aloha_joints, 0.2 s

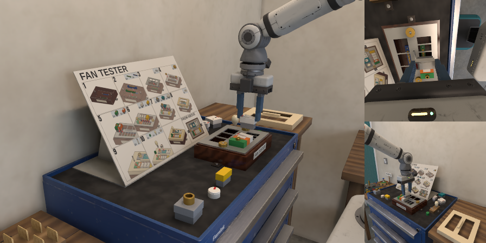R joints 1 2 116 0 61 84, 457 -7 118, 0 0 -100, -100 -9 0, 44. Torso joints 476. Camera 48 828 389, 59 -75 -30, -78 -62 1
[0.019, 0.038, 2.030, 0.002, 1.071, 1.462, 0.40, 0.476]

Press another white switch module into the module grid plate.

[0.018, 0.057, 2.059, 0.002, 1.024, 1.461, 0.32, 0.476]
